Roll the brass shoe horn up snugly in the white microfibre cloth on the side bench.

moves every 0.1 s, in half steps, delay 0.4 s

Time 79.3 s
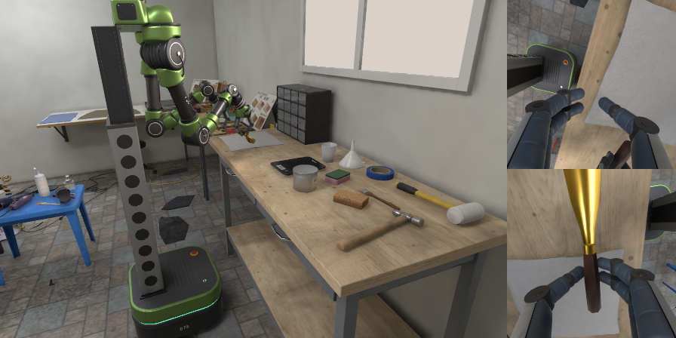C521 R479610675500600500406500465016t500482645i512515646m488516647e428591598 L445606698499600500584500554020t500519645i512482646m488482646e360596667

B506564491
B506563491
B505559491
B505553492
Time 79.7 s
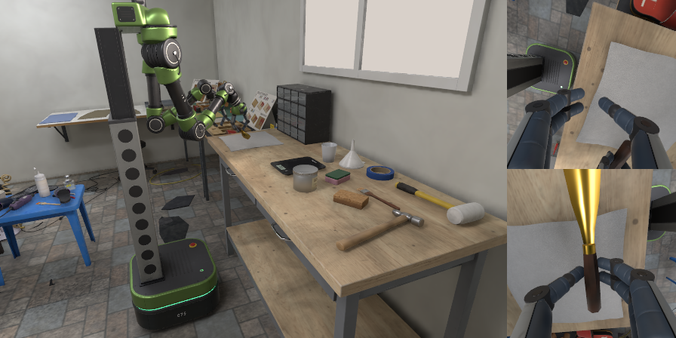C521 R473610694500600499406500467016t500482645i512515646m488516647e420590619 L440606717500600500585500553020t500519645i512482646m488482646e354596690

B504546493
B503537495
B502526497
B502515498
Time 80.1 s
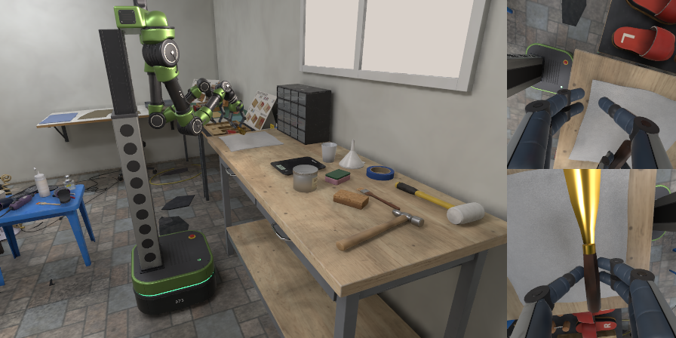C521 R467610719500600499405500470016t500482645i512515646m488516647e412590643 L434607744500600500587500550020t500519645i512482646m488482646e348596715

hold
hold
hold
hold
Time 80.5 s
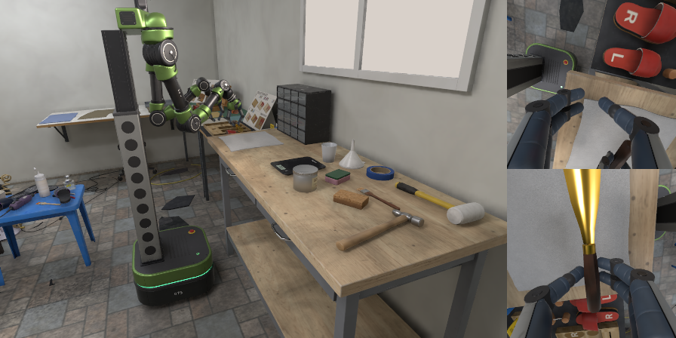C521 R464610731500600499404500471016t500482645i512515646m488516647e408591658 L431606756500600500587500549020t500519645i512482646m488482646e345596731

hold
R514518490500498500500 L503508491500502500500t500503500i500497500m500497500
R530538474500496500500 L513516475500504500500
R542562460500494500500 L523524458500508500500
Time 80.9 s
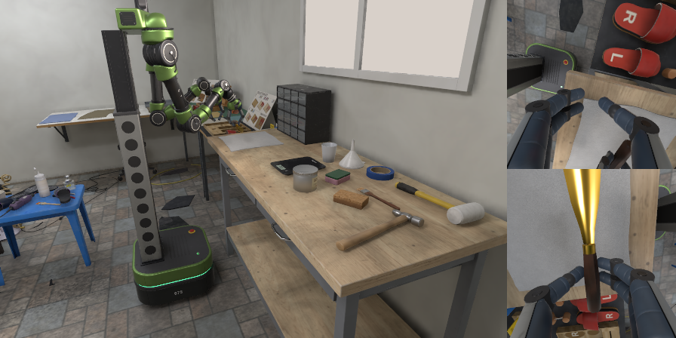C521 R464610731500600500404500471016t500482645i512515646m488516647e408591659 L432606755500600500587500549020t500519645i512482646m488482646e345596732

R542572460502492499500 L528530448500510500500
R531572470 L530534445499510498500
R514566483 L528540448499508498500
R503548495 L524546455499508498500
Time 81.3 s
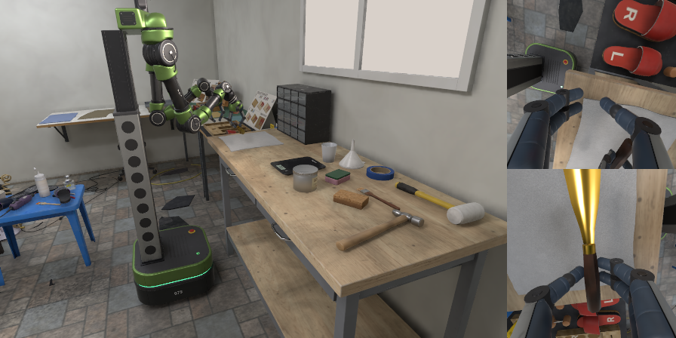C521 R467614729500600499405500470016t500482645i512515646m488516647e408591658 L433608754500600500588500548025t500521645i512480646m488480646e344596732

R499534498 L518550461
R499518498 L512548471
R499510498 L507542481
L501528489
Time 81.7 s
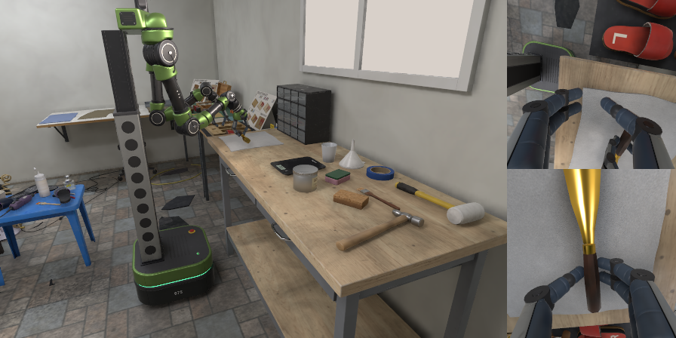C521 R472624725500600500406500467016t500482645i512515646m488516647e407593652 L438613746500600500590500543026t500522645i512479646m488479646e345596734

R498500499
hold
hold
hold
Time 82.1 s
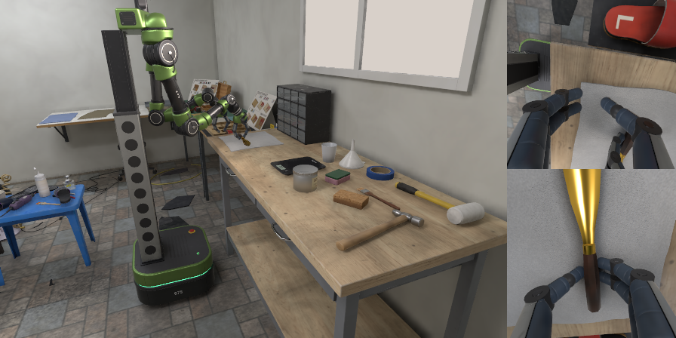C521 R472629725500600500406500467016t500482645i512515646m488516647e406593651 L441622741500600500591500541026t500522645i512479646m488479646e344596734

Rt500510497i500492497m500489497
Rt500504499i500497499m500496499
Rt500499500i500501500m500501500 L499498498
Rt500498500i500502500m500502500
Rt500497500i500503500m500503500
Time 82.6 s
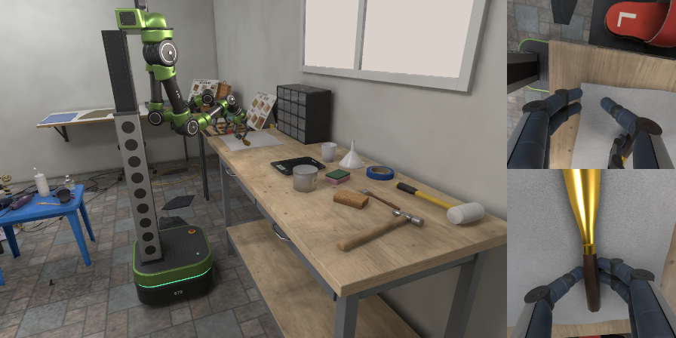C521 R472630725500600500406500467016t500482645i512515646m488516647e406593651 L440623741500600500591500541026t500522645i512479646m488479646e343596734

Ri500503500m500503500
hold
Ri500503500m500503500
Rm500502499
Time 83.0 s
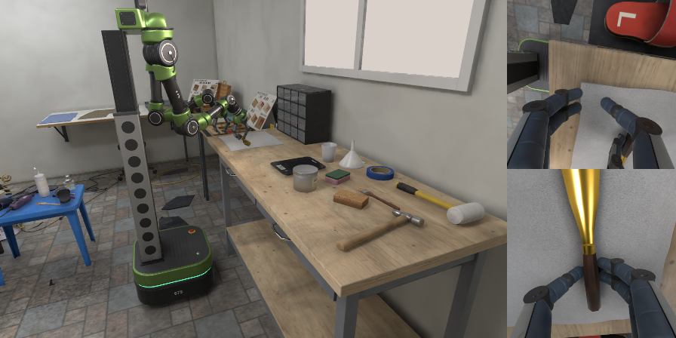C521 R472630725500600500406500467020t500480645i512517647m488518647e406593651 L441623741500600500591500541026t500522645i512479646m488479646e343596734

Rt500499500
R499498498
R499488498
R499474496
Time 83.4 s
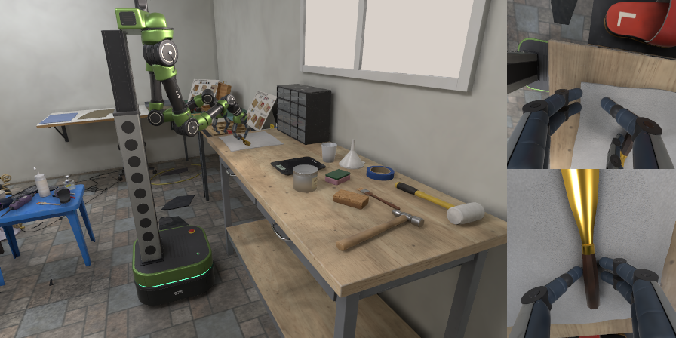C521 R472629725500600500406500467025t500478645i512520647m488521647e406593651 L441623741500600500591500541026t500522645i512479646m488479646e343596734

R497452490
R492438473500502500500
R484442432500504500500
R475460388500506500500
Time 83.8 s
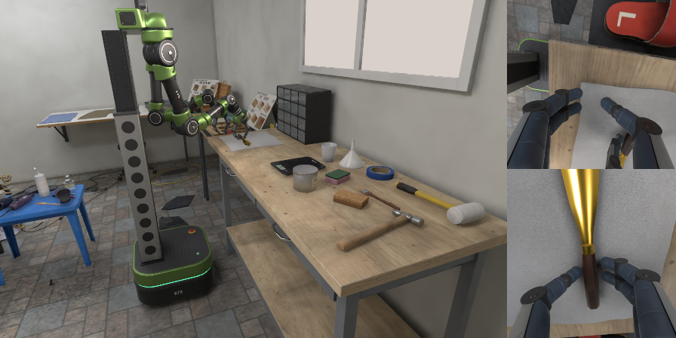C521 R472629725500600500406500467027t500477645i512521647m488522646e406593651 L441623741500600500591500541026t500522645i512479646m488479646e343596734

R470480357498508501500
R466494343498508501500
R466512343498508501500 L499504496
R468528349498508501500 L501512496
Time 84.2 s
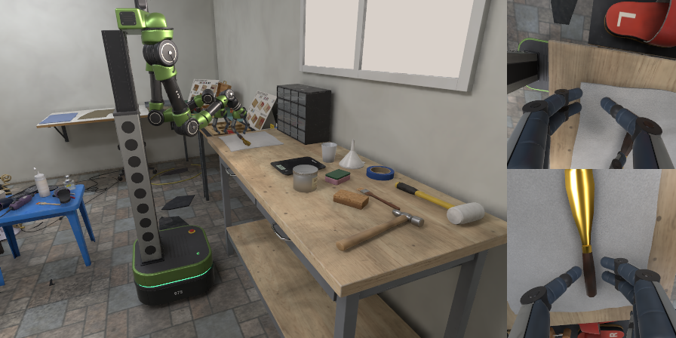C521 R472620721501600500405501468027t500477645i512521647m488522646e405593650 L441623741500600500591500541026t500522645i512479646m488479646e343596734

R473546374 L502520493
R478554406500504500500 L502524491
R486552446 L500528494
R493542475500502500500 L499530496
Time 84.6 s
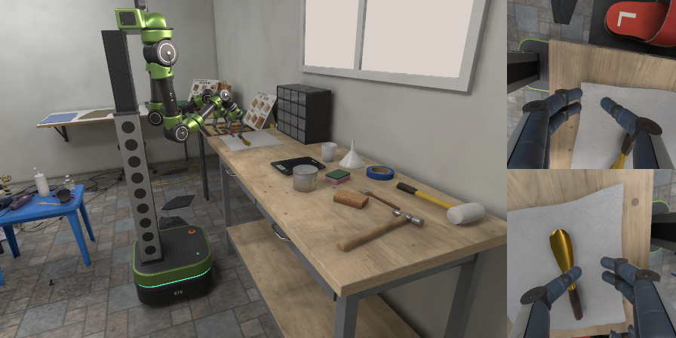C521 R467618699501600500404501472027t500477645i512521647m488522646e394597634 L441623741500600500591500541026t500522645i512479646m488479646e343596734

R498528492 L498524499
R499516498 L500516500
hold
hold
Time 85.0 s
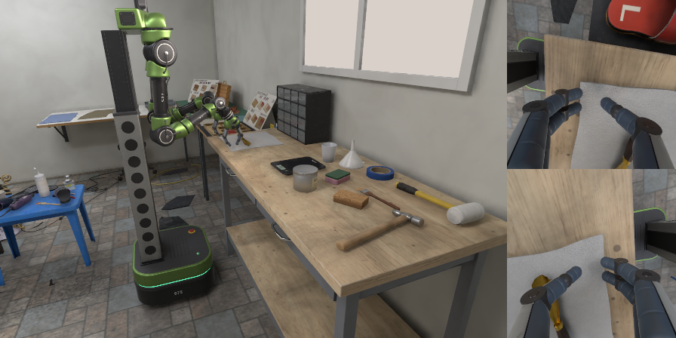C521 R463627678500600500403500475027t500477645i512521647m488522646e381596622 L441627739500600500591500541026t500522645i512479646m488479646e342596735

hold
R500502500t500505500i500495500m500496500 L500502500t500496500i500504500m500504500
R504502501 L504502501
R507500502m500496500 L507502502
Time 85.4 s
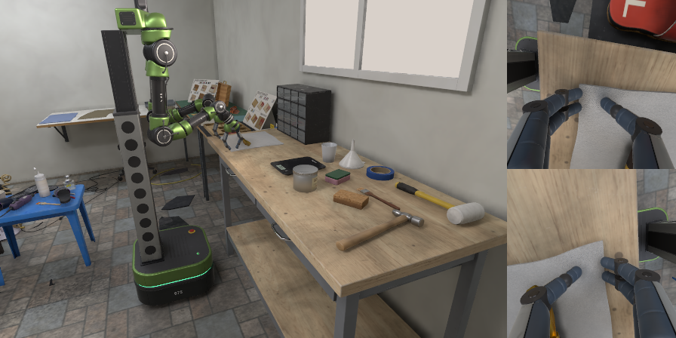C521 R463630677500600500403500476027t500477645i512521646m488522646e380596621 L441630739500600500591500541025t500521645i512479646m488479646e341596735

R509500503t500505500i500495500m500496500 L509502503t500496500i500504500m500504500
R509500503t500505500i500495500m500496500 L509500503t500496500m500504500
R509500503t500505500m500496500 L509500503t500497501i500504501
R507500502t500505500i500495500m500496500 Lt500497501i500504501m500504501
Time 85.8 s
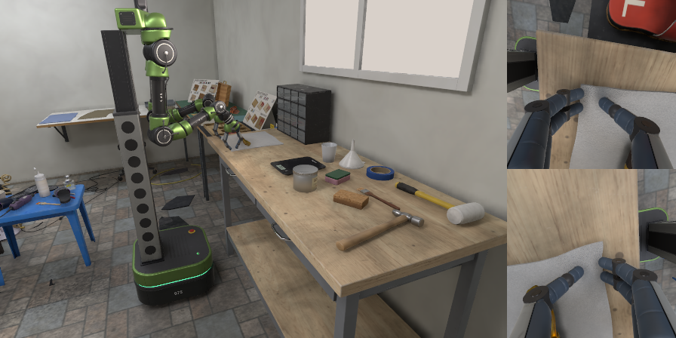C521 R463631677500600500403500476020t500481645i512518646m488519646e380596622 L442630739500600500591500541020t500518645i512482646m488482646e342596735

R505500503t500504500i500495500m500496500 L505502503t500496500i500504500m500504500
Rt500504500m500495500 L502502501t500496500i500505500m500505500
R502500501t500504500i500495500m500495500 L502500501t500495500i500505500m500505500
R502492501t500505500i500495500m500495500 L502492501i500505500m500505500
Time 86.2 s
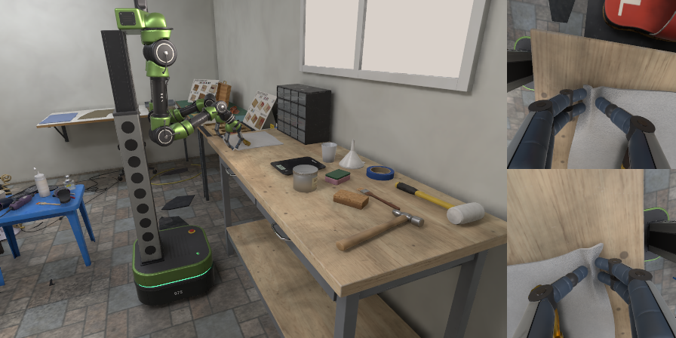C521 R465630678500600500403500476010t500487645i512513646m488515646e381596623 L443630740500600500591500541011t500513645i512485647m488485646e343596735

R502482501t500505500i500495500m500495500 L502482501t500495500i500505500m500505500
R504470501t500506500i500493500m500494500 L505472503t500495500i500506500m500506500
R507466502t500501499i500492499m500493499 L505466503t500494499i500506499m500507499
R504472501m500492499 L504474501t500498499i500508499m500508499
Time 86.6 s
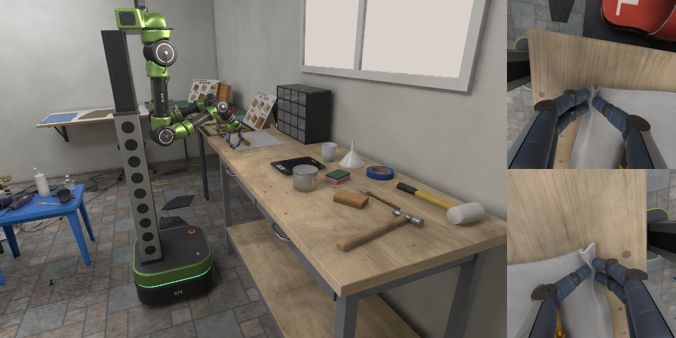C521 R466630678500600500403500476003t500490646i512509647m488511647e382596623 L444630740500600500591500541003t500510645i512490647m488489647e344596734

Ri500495498m500491499 Lt500492496i500507497m500507497
Rt500516494i500489495m500491496 Lt500482491i500514493m500514493
Rt500526488i500482491m500485491 Lt500472485i500520489m500520489
Rt500532482i500477487m500479487 L498498501t500470482i500522487m500523487
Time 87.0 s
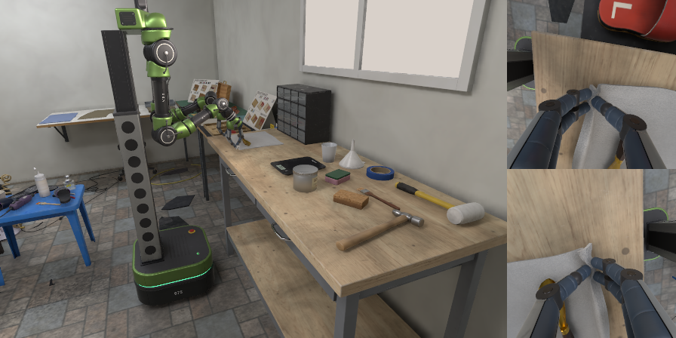C521 R467626678500600500403500476001t500490647i512507649m488508648e383596625 L445626741500600500591500541000t500509647i512492648m488492648e346596734

Li500522488
Rm500479488
R507492502 L507490502
R521478508 L523476508
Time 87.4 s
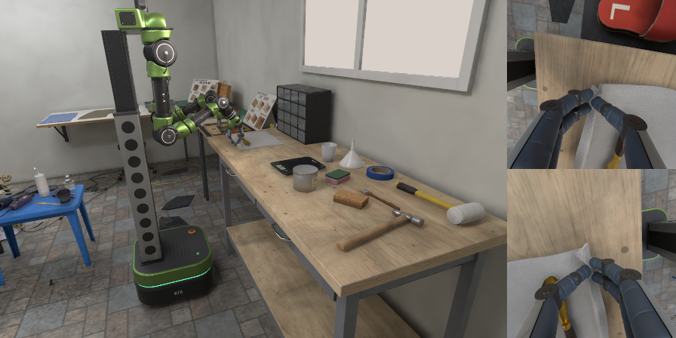C521 R467625678500600500403500476000t500491647i512506648m488506648e384596625 L445625741500600500591500541000t500508646i512494647m488494648e347596734

R537468512 L539468513
R549468517 L549470517m500522488
R567478522 L565478522
R590488530 L588490530
R595500530 L595500532
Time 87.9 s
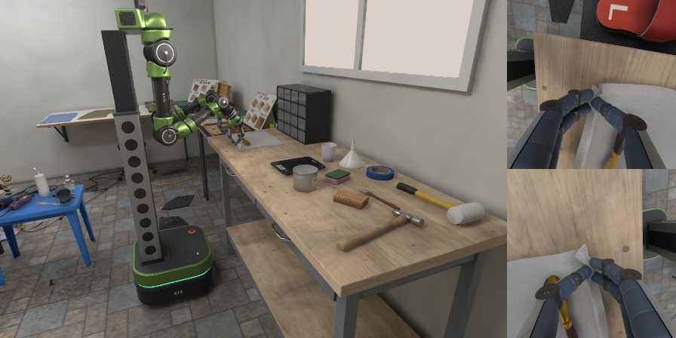C521 R468624679500600500403500476000t500492646i512505648m488506647e386596626 L447624741500600500591500541000t500507646i512494647m488494647e349597734

R578512525 L579512527
R553520518 L554520520
R534524511 L533524513
R521520506 L521520508
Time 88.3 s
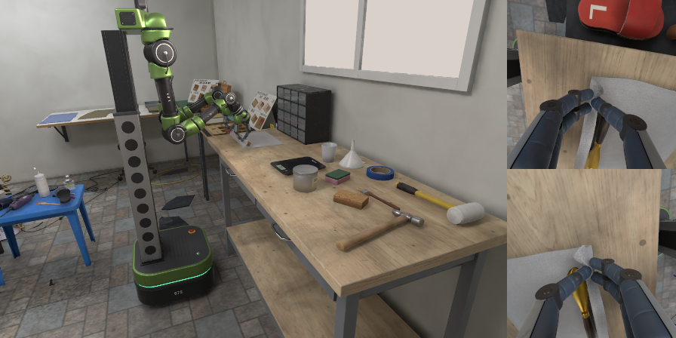C521 R479620683500600500403500475000t500492646i512505648m488505647e396596634 L457620745500600500591500541000t500507646i512494647m488494647e361596735

R511512503
hold
hold
hold
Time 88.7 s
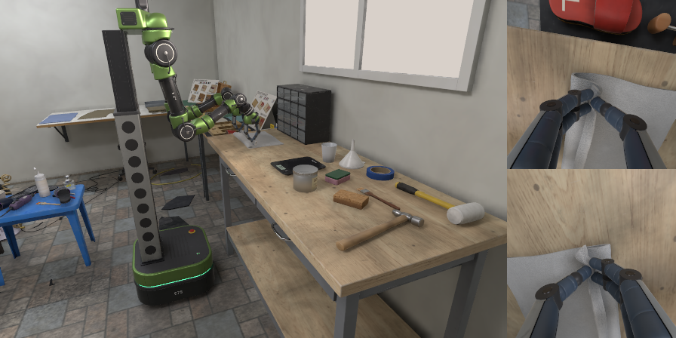C521 R490622687500600500403500475000t500492646i512505648m488505647e405595639 L469622749500600499591501541000t500507646i512494647m488494647e372595736

hold
hold
hold
hold
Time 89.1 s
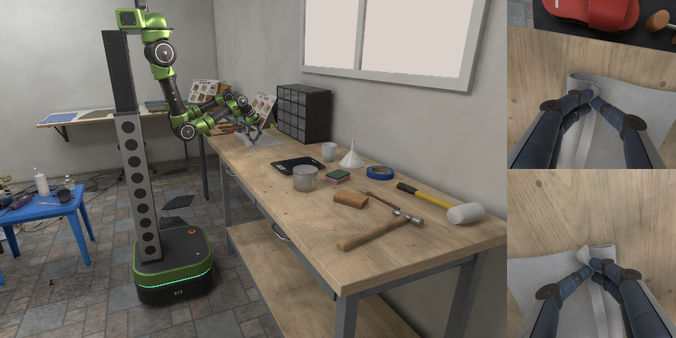C521 R492624687500600500403500476000t500492646i512505648m488505647e405595639 L471624749500600500591500541000t500507646i512494647m488494647e373595736

L498500501
hold
hold
hold
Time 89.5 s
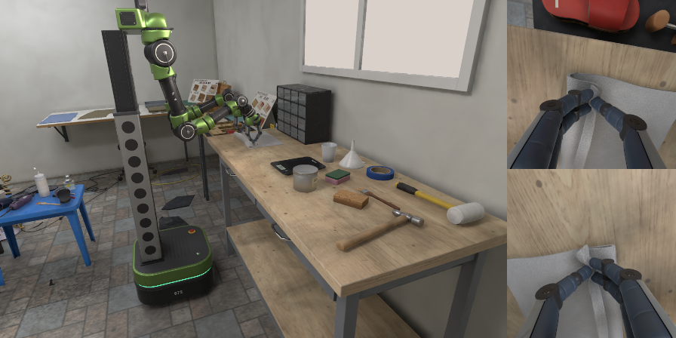C521 R492624687500600500403500476000t500492646i512505648m488505647e405595639 L471624749500600500591500541000t500507646i512494647m488494647e372595736

Rt500525485i500480489m500482490 Lt500475485i500519490m500519490
Rt500508493i500496495m500498496 L498498501t500491493i500504495m500505495
Rt500486499i500517499m500517499 Lt500512499i500486499m500486499
Rt500476500i500521499m500522500 Lt500521500i500478500m500479500
Rt500474501i500527500m500526501 Lt500524501i500477501m500477501
Rt500485500i500516500m500515500 Lt500515500i500486500m500487500
Rt500495500i500507500m500506500 Lt500505500i500495500
hold
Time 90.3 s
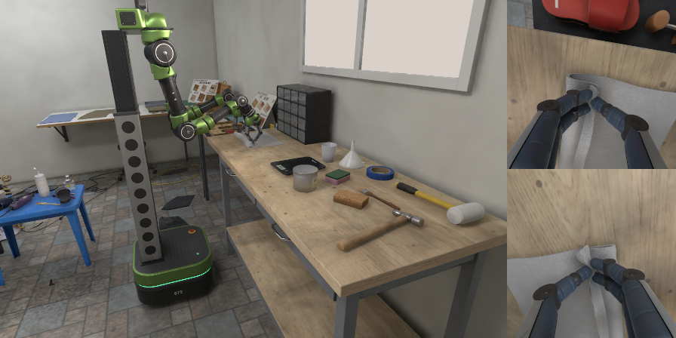C521 R492624687500600500403500476001t500490644i512508646m488509646e405595639 L471625750500600500591500541000t500508644i512492646m488491646e372595736

R500498500t500501500
R502498501 L502498501t500495499i500504500m500504500
R505494503 L505494503t500491498i500507499m500507499
R507490502 L507488502t500491498m500508499
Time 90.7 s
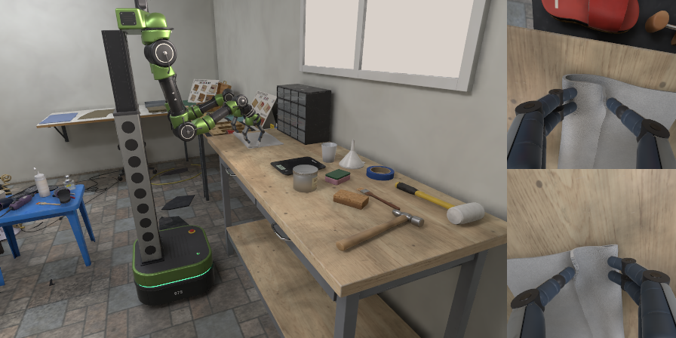C521 R492624687500600500403500476047t500467645i512531646m488531646e405595639 L471624750500600500591500541042t500530645i512471646m488472647e372595736

R507482502 L507480502t500495499i500505499m500505499
R505472503 L504472501t500506502i500496501m500495501
R495464512 L501464496500502500500t500508502
R477464534500498500500 L495464483
R456470555499496498500 L486472460501504498500
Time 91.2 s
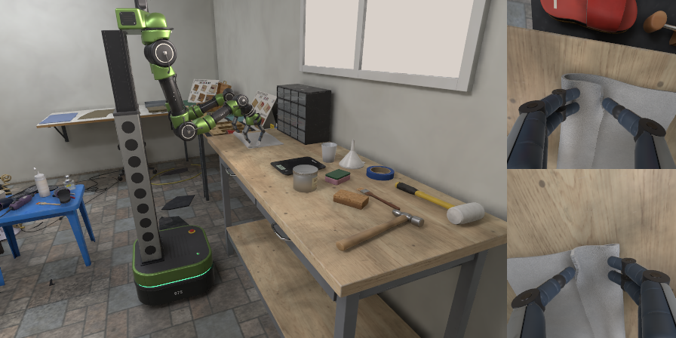C521 R493624688500600500403500476046t500468645i512531646m488531647e406595640 L472624750500600500591500541029t500523644i512476646m488477646e374595736

R436484565501494496500 L478486433503506495500
R428500561502494493500 L474500420504508493500i500499500
R438514550503494491500 L478512425503508491500
R456526534506494486500 L484526444503506491500
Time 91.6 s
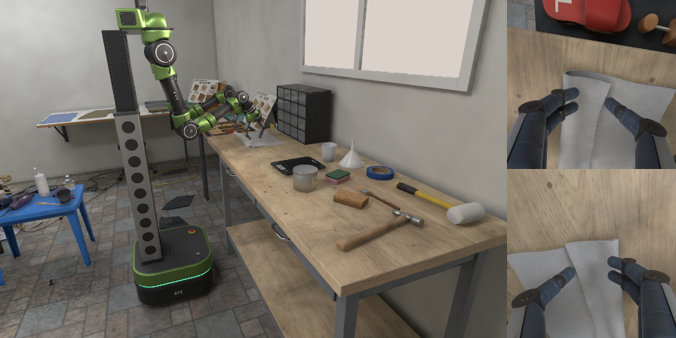C521 R493619690500600500403500475046t500468645i512531646m488531647e408594641 L472619749500600500591500540038t500528646i512473647m488473647e376594736

R474536518508496479500 L490538467502502491500
R485542506508498477500 L494546485
R492544502506500484500 L496546495501500496500
R496540499 L498542499
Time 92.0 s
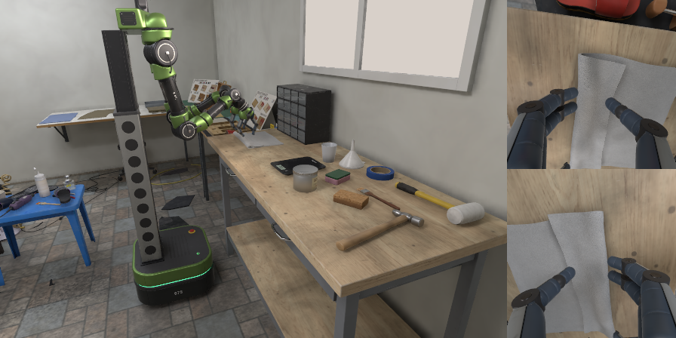C521 R483618700504600501404504472046t500468645i512531646m488531647e404595642 L469618738504600502593496537039t500529646i512472647m488472647e370595734

R498534499 L498536501
R499526498 L498526501
hold
L498506499
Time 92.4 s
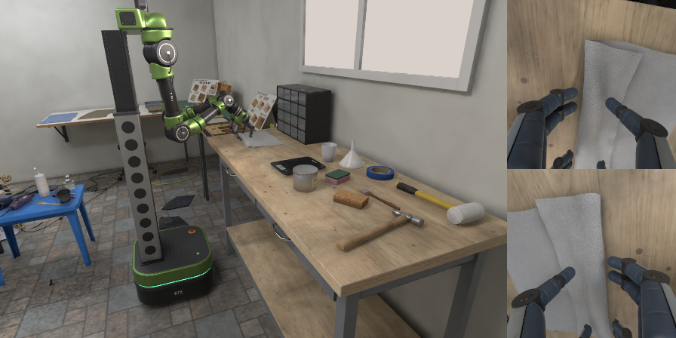C521 R480624702515599505406516471046t500468645i512531646m488531647e396596636 L468625734508600503593492536040t500529646i512472647m488472647e365596733

hold
hold
hold
R500500500t500505500i500495500m500495500 L500500500t500495500i500506500m500505500
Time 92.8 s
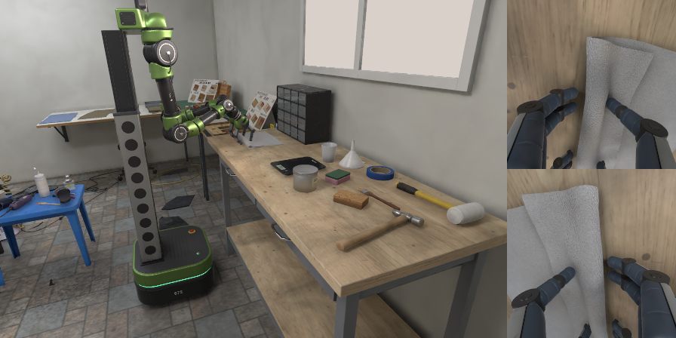C521 R480630702516599505406517471046t500468645i512531646m488531647e395596634 L468630734508600503593491536040t500529646i512472647m488472647e363596733

R502500501 L502500501
R502498501i500495500m500495500 Lt500494500m500505500
R502498501t500505500i500495500m500495500 L502500501t500494500i500506500m500505500
R502498501i500495500m500495500 L502500501t500494500i500506500m500505500
R502500501499500502500t500505500i500495500m500495500 Lt500494500i500506500m500505500
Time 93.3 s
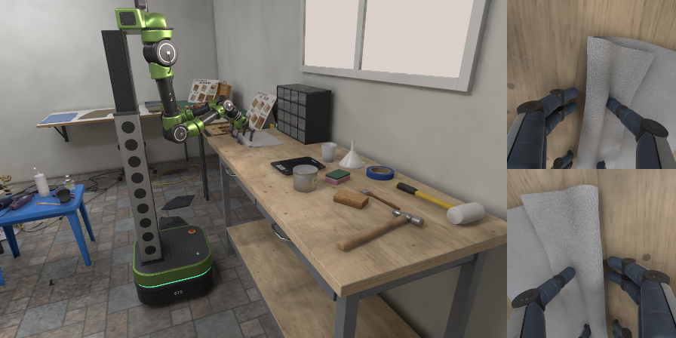C521 R480630702516599505406517471046t500468645i512531646m488531647e395596634 L468630734509600503593491536040t500529646i512472647m488472647e363596733

R502500501499500504500t500505500i500495500m500495500 L500500500t500498499i500506499m500505500
R500500500498500507500t500505500i500495500m500495500 Li500507499m500506500
R500500500498500509500t500505500i500494500m500494500 Li500503499m500506500
R500502500497500509500t500506500i500494500m500494500 Lt500498499m500507499
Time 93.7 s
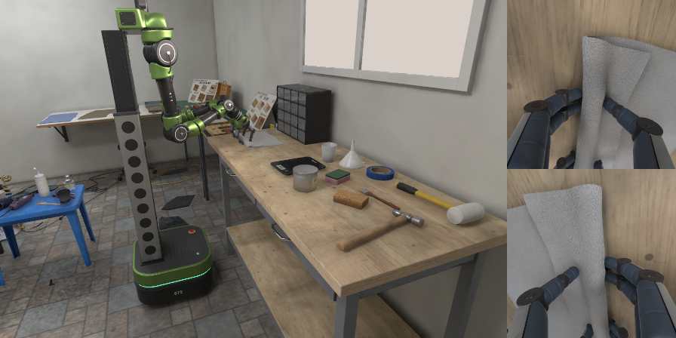C521 R481630703516599505406517471034t500473645i512525647m488525647e395596635 L469630734509600503593491536028t500524646i512479647m488478647e364596733

R500502500497500509500t500501499i500494499m500493499 Lt500498499m500507499
Ri500493499m500493499 Lt500499500m500508499
Ri500493499m500493499 Lt500491497i500507498m500508497
Lt500482494i500513495m500514494
